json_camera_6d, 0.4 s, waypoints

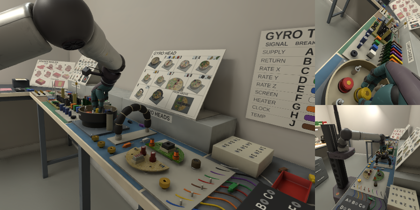R -265 18 788, -7 98 21, -68 -20 70, 18, tips 15 30 124, 24 62 125, 6 63 125, -10 43 56, -22 42 51. Base. Camera 1081, 7 -97 -21
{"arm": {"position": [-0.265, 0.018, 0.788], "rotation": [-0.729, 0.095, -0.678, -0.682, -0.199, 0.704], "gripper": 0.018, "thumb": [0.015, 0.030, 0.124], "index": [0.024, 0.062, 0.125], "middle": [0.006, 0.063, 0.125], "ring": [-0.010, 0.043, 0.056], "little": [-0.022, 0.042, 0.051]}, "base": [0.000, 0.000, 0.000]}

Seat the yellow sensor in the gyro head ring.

{"arm": {"position": [-0.266, 0.028, 0.788], "rotation": [-0.734, 0.092, -0.673, -0.676, -0.200, 0.710], "gripper": 0.003, "thumb": [0.016, 0.049, 0.118], "index": [0.022, 0.055, 0.123], "middle": [0.006, 0.052, 0.120], "ring": [-0.010, 0.042, 0.056], "little": [-0.021, 0.041, 0.051]}, "base": [0.000, 0.000, 0.000]}
